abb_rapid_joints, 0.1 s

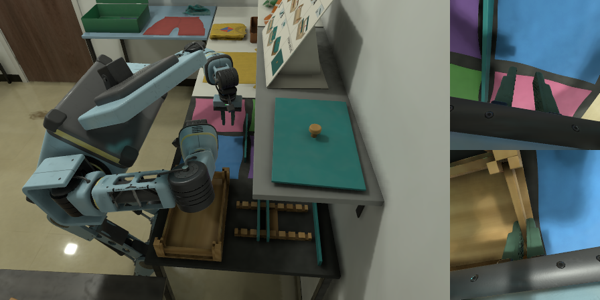R joints 138 5 -102 114 99 -75 103, 350 38 52, 0 -1 -100, -6 100 -1, 7. L joints 123 66 -81 127 -85 98 -26, 416 293 99, 0 1 -100, -100 -5 0, 26. Torso joints 309. Base. Camera 563 -700 910, -12 71 -70, 99 14 -3
T_ROB_R: MoveAbsJ [137.9,5.1,-102.4,114.2,99.3,-74.9,102.9], vmax, fine, tool0;
T_ROB_R: g_MoveTo 6.8;
T_ROB_L: MoveAbsJ [122.8,65.9,-80.6,126.7,-85.1,97.8,-26.1], vmax, fine, tool0;
T_ROB_L: g_MoveTo 25.8;
Set_torso [308.6];
Set_base [0.0,0.0,0.0];

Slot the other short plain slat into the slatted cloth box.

T_ROB_R: MoveAbsJ [137.4,4.9,-102.9,114.2,98.5,-74.6,103.0], vmax, fine, tool0;
T_ROB_R: g_MoveTo 0.0;
